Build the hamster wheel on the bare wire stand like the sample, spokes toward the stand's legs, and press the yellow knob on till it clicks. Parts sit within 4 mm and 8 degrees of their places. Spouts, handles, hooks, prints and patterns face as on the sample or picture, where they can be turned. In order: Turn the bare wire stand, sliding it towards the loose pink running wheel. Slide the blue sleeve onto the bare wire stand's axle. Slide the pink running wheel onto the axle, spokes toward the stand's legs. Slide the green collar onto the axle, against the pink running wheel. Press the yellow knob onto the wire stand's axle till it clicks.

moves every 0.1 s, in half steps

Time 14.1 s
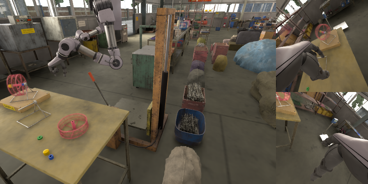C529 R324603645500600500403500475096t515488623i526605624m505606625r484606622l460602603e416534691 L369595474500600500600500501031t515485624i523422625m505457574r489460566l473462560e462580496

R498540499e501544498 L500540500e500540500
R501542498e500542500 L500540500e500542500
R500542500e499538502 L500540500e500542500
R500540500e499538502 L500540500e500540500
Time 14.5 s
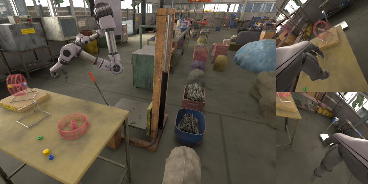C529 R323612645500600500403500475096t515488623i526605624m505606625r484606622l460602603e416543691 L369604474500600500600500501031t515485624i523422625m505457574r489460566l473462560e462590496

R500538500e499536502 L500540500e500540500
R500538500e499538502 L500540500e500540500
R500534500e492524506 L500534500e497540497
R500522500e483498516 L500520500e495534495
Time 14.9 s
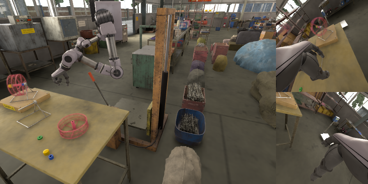C529 R323620645500600500403500475096t515488623i526605624m505606625r484606622l460602603e415551692 L369613474500600500600500501031t515485624i523422625m505457574r489460566l473462560e462599496

hold
hold
hold
hold
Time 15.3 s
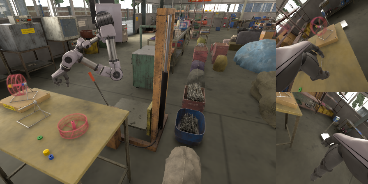C529 R323621645500600500403500475096t515488623i526605624m505606625r484606622l460602603e413549694 L369613474500600500600500501031t515485624i523422625m505457574r489460566l473462560e461601495

hold
L461502475500512500500
L425502449500522500500
L408496432500524500500
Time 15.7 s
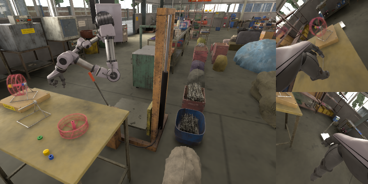C529 R323621645500600500403500475096t515488623i526605624m505606625r484606622l460602603e414549694 L361614469500600500600500493031t515485624i523422625m505457574r489460566l473462560e455600485

L409498437500526500500
L413502440499526502500
L411504437499524502500
L416518441499518502500
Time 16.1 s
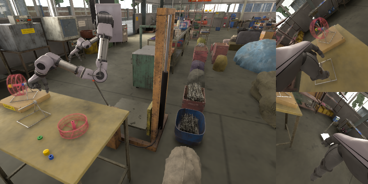C529 R323621645500600500403500475096t515488623i526605624m505606625r484606622l460602603e414550693 L341614455501600500596499474031t515485624i523422625m505457574r489460566l473462560e435594471

L426532449499512502500
L454528471499508502500
L480514489
hold
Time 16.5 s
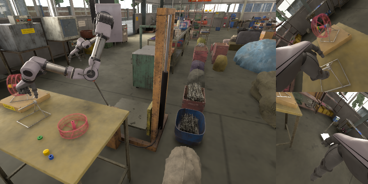C529 R323621645500600500403500475096t515488623i526605624m505606625r484606622l460602603e414550693 L330619447500600501594500467031t515485624i523422625m505457574r489460566l473462560e423590469

hold
hold
hold
L500518500498498499500t500496500i500503500
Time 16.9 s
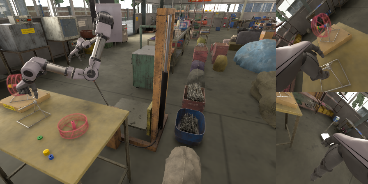C529 R323621645500600500403500475096t515488623i526605624m505606625r484606622l460602603e414549693 L330619447500600500595500468031t515485624i523422625m505457574r489460566l473462560e424590469

L501534498t500492500i500507500
L502542501t500489500i499509500
L502542499t500489500i499510500
L500530500t500490500i499510500
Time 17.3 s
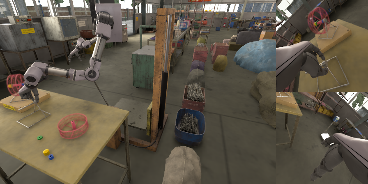C529 R323621645500600500403500475096t515488623i526605624m505606625r484606622l460602603e414549693 L330628447500600500595500468013t515473624i522433626m505457574r489460566l473462560e424592471

L500516500t500490500i499511500
Lt500497498i500505498m500500499r500500499l500500499
Lt501487495i499513494m500500497r500500497l500500497
Lt503477490i498522489
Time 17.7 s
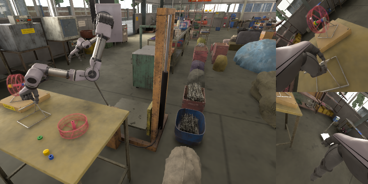C529 R323621645500600500403500475096t515488623i526605624m505606625r484606622l460602603e414550693 L330630447500600499595500468007t514470623i522437625m505457572r489459564l473462558e424592472

Lt503476491i498522490m500500497r500500497l500500497
Lt504475491i498524490m500500497r500500497
Lm500500497r500500497l500500498
Lm500500497r500500497l500500498
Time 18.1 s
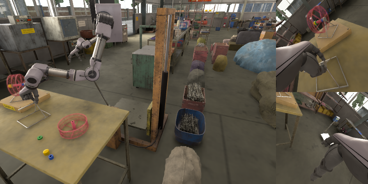C529 R323621645500600500403500475096t515488623i526605624m505606625r484606622l460602603e414549693 L330630447500600499595500468007t513469623i522438625m505457569r489459561l473462555e425592472

Lm500500497r500499497l500500498
L499500502500498500500
L505496505500486500500t506475490m500500497r500499497l500499498
L513492507500472500500
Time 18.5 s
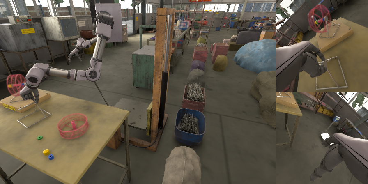C529 R323621645500600500403500475096t515488623i526605624m505606625r484606622l460602603e414550693 L331629448500600500597500476006t512469623i522438625m505456565r488458557l473462553e425593473

L518494509500468500500
L516496508500468500500m500499498r500499499l500499499
L514498508500466500500
L514498508500466500500
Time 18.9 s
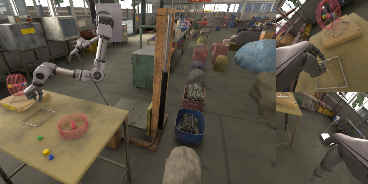C529 R323621645500600500403500475096t515488623i526605624m505606625r484606622l460602603e414549693 L335628450500600500600500501006t512468623i522438625m505456563r488457556l472461552e431596479

L516498508498466499500
L516498508498466499500
L514500508501466498500t508476491i498524489l500499499
L514500504501468498500
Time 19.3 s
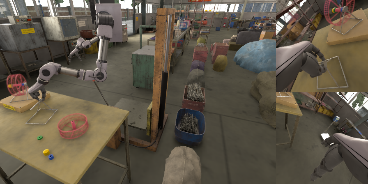C529 R323621645500600500403500475096t515488623i526605624m505606625r484606622l460602603e414549693 L338628451500600500596500527007t513468623i522438625m505455563r488457556l472460551e433599487

L515500504500466500500
L517500507500466500500
L515500504500468500500
L514502502498466499500
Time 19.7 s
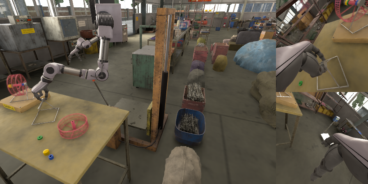C529 R323621645500600500403500475096t515488623i526605624m505606625r484606622l460602603e414550693 L342628452500600500586500550007t514469623i522438625m505455563r488457556l472460551e435601494

L516504502498466499500
L515506504500470500500
L510504503500482500500
hold
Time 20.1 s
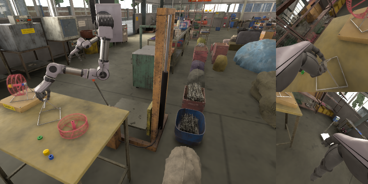C529 R323621645500600500403500475096t515488623i526605624m505606625r484606622l460602603e414550693 L344629453500600500576500565007t514469623i522438625m505455563r488457556l472460551e435601500

hold
L498500499501500498500t508475490
hold
hold
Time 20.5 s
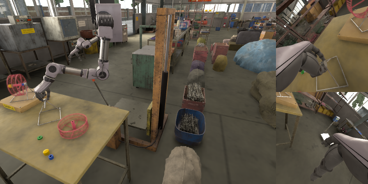C529 R323621645500600500403500475096t515488623i526605624m505606625r484606622l460602603e414550693 L344629453501600500576499565007t515469623i522438625m505455563r488457556l472460551e434601500

Lt505481493i498519492
Lt501493498i499507498
L500500500t499500500i500499500
Lt500501500
hold
Lt501500500i500499500
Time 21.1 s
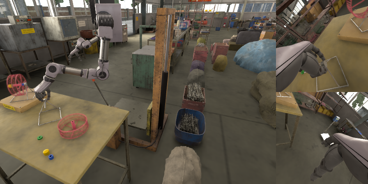C529 R323621645500600500403500475096t515488623i526605624m505606625r484606622l460602603e414550693 L344629453501600500576499565011t514471624i522436625m505455563r488457556l472460551e434601500

Lt500502500i500498500
Lt501508500i501493500m500501503r500501503l500501502
Lt501511500i501490500m500501507r500501505l501502505
Lm500502507r500501505l501503506
Lm500500506r500501505l500501505
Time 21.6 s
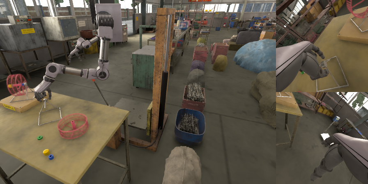C529 R323621645500600500403500475096t515488623i526605624m505606625r484606622l460602603e414550693 L344629453501600500576499565024t515481624i523426625m505457569r488458560l473462555e434601500

Lm500499505r500501505l500500504
Lt500501501r500501504
Lm500500502
hold
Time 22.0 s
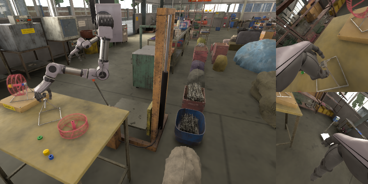C529 R323621645500600500403500475096t515488623i526605624m505606625r484606622l460602603e414550693 L344629453501600500576499565027t515483625i523425625m505457574r489460566l473462559e434601500

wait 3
L500494500
L500470500
L500448500
L500444500
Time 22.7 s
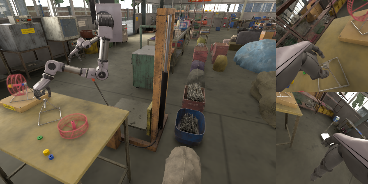C529 R323621645500600500403500475096t515488623i526605624m505606625r484606622l460602603e414550693 L344623453501600500576500565027t515483625i523425625m505457574r489460566l473462559e433601500

L500454500
L500474500
hold
hold
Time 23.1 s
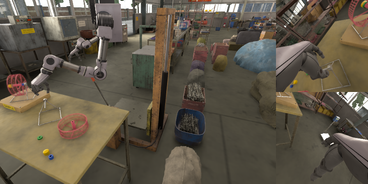C529 R323621645500600500403500475096t515488623i526605624m505606625r484606622l460602603e414550693 L344617453501600500576499565027t515483625i523425625m505457574r489460566l473462559e430600499

hold
B500503503
B499514510
B498529521
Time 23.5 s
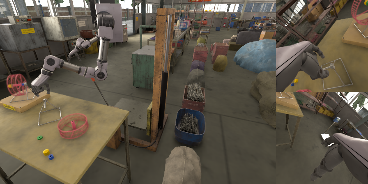C529 R323621640500600500404500473096t515488623i526605624m505606625r484606622l460602603e413549691 L347617448501600500575499567027t515483625i523425625m505457574r489460566l473462559e432600497

B498543530
B497553537
B496556539
B496556539
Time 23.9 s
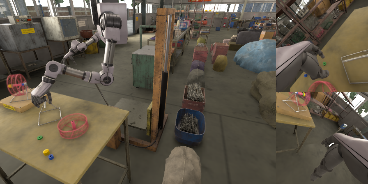C529 R323621603500600500407500462096t515488623i526605624m505606625r484606622l460602603e407549667 L369617416501600500567499575027t515483625i523425625m505457574r489460566l473462559e446600476

B496550536
B497540529
B498526519
B500510507
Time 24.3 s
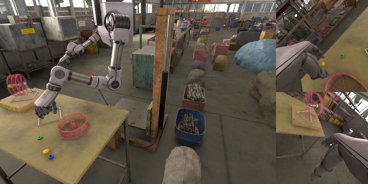C529 R326622578500600500411500455096t515488623i526605624m505606625r484606622l460602603e404550646 L386617395501600500561499579027t515483625i523425625m505457574r489460566l473462559e460600459

hold
hold
hold
hold
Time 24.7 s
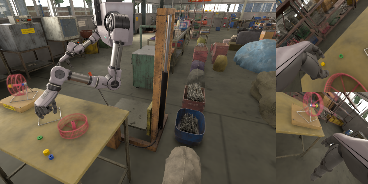C529 R325622580500600500411500455096t515488623i526605624m505606625r484606622l460602603e403550646 L385617396501600500561499579027t515483625i523425625m505457574r489460566l473462559e460600459

hold
hold
Li500498501
Lt500506501i501492502m500499510
Lt500516501i502483502m500490531
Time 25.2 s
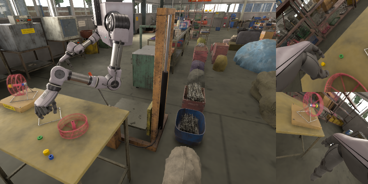C529 R325621580500600500411500455096t515488623i526605624m505606625r484606622l460602603e403550646 L385617396501600500561499579030t515485625i523421626m505457577r489460566l473462559e460600459

Lt500524499i502476499m500462546
Lt500522497m500447538
Li501488497m500451517
Lm500474502
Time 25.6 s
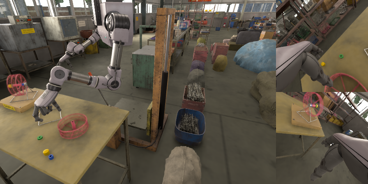C529 R325621579500600500411500455096t515488623i526605624m505606625r484606622l460602603e403550646 L385617396501600500561499579094t515510623i526397625m505406626r489460566l473462559e460600459

Lm500488499
hold
hold
Rm500496500
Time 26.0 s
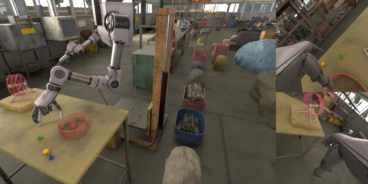C529 R325621579500600500411500455096t515488623i526605624m505606625r484606622l460602603e403550646 L385617396501600500561499579096t515512623i526394624m505394625r489460566l473462559e460600459

Rm500476497r501484501l501495502
Rm500450480r504456492l506472506
Ri500499500m500446456r505439464l512444490
Rm500468458r503455448l511444461
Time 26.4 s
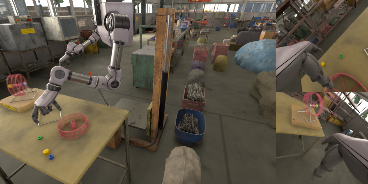C529 R325621580500600500411500455073t515488623i526604625m505548592r489547598l470554602e403550646 L385617396501600500561499579096t515512623i526394624m505394625r489460566l473462559e460600459

Rm500489475l505470454
Rr500497482l501495472
Rm500499495r500500493l500500491
Rl500500496
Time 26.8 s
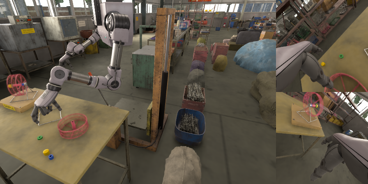C529 R325621580500600500411500455071t515488623i526604624m505544576r489539568l473537563e403550646 L385617396501600500561499579096t515512623i526394624m505394625r489460566l473462559e460600459

Lt500498501
L507514477t500491502i500503501m500504500
Rl500500499 L517536439t500488501i499507501m500507500
L525548414t500487501i499510501m500510500
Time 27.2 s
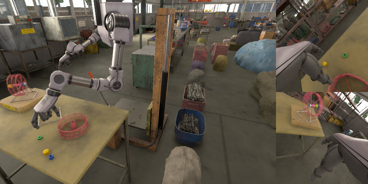C529 R325621580500600500411500455071t515488623i526604624m505544574r489540567l473538560e403549646 L388622387501600500561499579087t515501625i525400626m505399625r489460566l473462559e464600453

L527550411499502502500t500490500i499510500m500510500
L525552414t500490500i499509500m500510500
L526554412t500489500i499510500m500510500
L523560424t500489500i499510500m500511500
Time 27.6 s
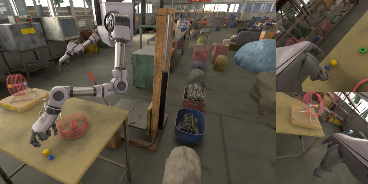C529 R325622579500600500411500455071t515488623i526604624m505544574r489540567l473538560e403549646 L394634369501600500562499579060t515488625i524413626m505413625r489460566l473462559e473596437

L515574443t500496500i499510500m500511500
L510564467t500498500i500505500m500505500
L505534487t500498500i500504500m500505500
L499510497i500504500m500504500
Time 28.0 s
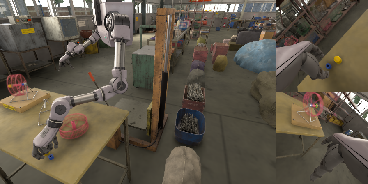C529 R325621579500600500411500455071t515488623i526604624m505544574r489540567l473538560e403549646 L395644362500600500562499579048t515484625i523421626m505422625r489460566l473462559e473595434

Li500503500m500502500
Lt501488498i499507499m500506499r500500498l500500499
Lt500497500i500502500m500502500r500500501l500501500
Lt500501500m500501500r500500501
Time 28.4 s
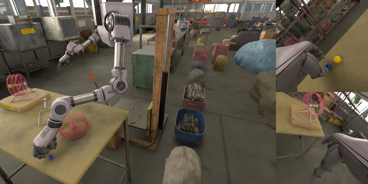C529 R325621579500600500411500455071t515488623i526604624m505544574r489540567l473538560e403550646 L395645362500600500562500579037t515478624i523426625m505426625r489460565l473463559e473595434

L500510500t499501500i500502500m500502500l500500501
L498524499t500495500i499507500m500506500
L497534501499500502500t500491500i499510500m500509500
L497536501t500490500i499510500m500510500
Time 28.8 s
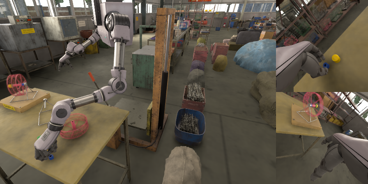C529 R325621579500600500411500455071t515488623i526604624m505544574r489540567l473538560e403550646 L395650362500600500562500579024t515473624i522434626m505433625r489460566l473462560e472595435

L499530502t500490500i499506500m500510500
L500518500t500497500i499506500m500505500
Lm500504500
L500502500t500497499i500503499m500501499l500500499
